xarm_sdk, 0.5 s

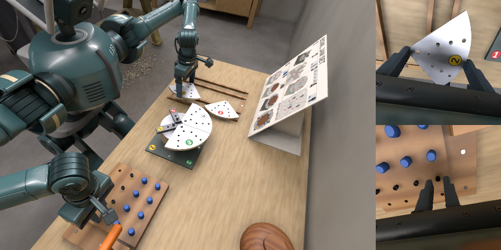R 334 -337 56, -1 0 -100, 0 -100 0, 19. L 326 213 72, 0 0 -100, -6 -100 0, 98. Base. Camera 592 -429 617, -24 62 -75, 91 40 5
right.set_servo_cartesian([334.0, -336.9, 56.4, 179.7, 0.3, -0.2])
right.set_gripper_position(148)
left.set_servo_cartesian([326.0, 213.0, 72.5, 179.9, -0.2, -3.7])
left.set_gripper_position(759)
base.move(0.0, 0.0, 0.0)

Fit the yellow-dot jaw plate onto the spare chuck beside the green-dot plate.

right.set_servo_cartesian([333.9, -337.4, 56.1, 179.7, 0.3, -0.2])
left.set_servo_cartesian([335.8, 123.6, 143.4, 180.1, -0.2, -18.4])
left.set_gripper_position(684)
